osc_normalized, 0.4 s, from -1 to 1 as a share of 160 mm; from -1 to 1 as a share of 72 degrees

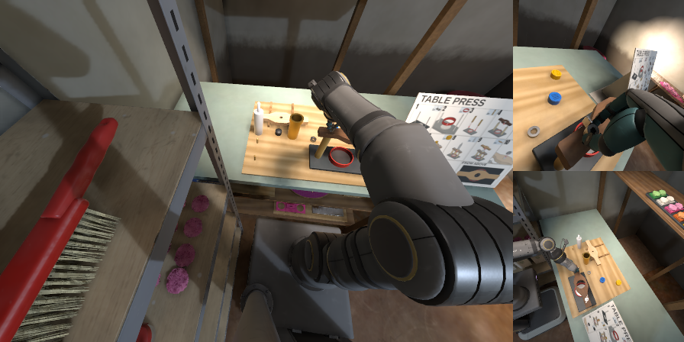R 446 -32 989, 24 6 -97, 34 -94 2, 5, tips 14 27 104, 14 51 105, 5 38 53. Base. Camera 6 167 1393, 51 6 -86, 12 -99 0

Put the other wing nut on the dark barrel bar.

[0.000, 0.005, -0.035, -0.001, 0.001, -0.123, 1.00, 0.000, 0.000, 0.000, 0.000, 0.000, 0.000, 0.000, 0.000, 0.000, 0.000, 0.000, 0.000]
